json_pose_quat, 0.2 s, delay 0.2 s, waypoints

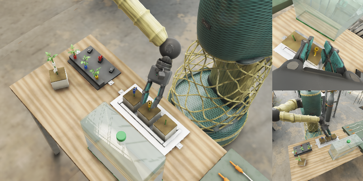R 604 189 138, 63 41 -66, 54 -84 -1, 36. Camera 973 753 1248, -26 -48 -84, -87 48 -1
{"arm": {"position": [0.604, 0.189, 0.138], "rotation": [0.119, -0.874, -0.258, -0.393], "gripper": 0.036}}

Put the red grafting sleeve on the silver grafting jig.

{"arm": {"position": [0.588, 0.165, 0.150], "rotation": [0.119, -0.874, -0.258, -0.395]}}
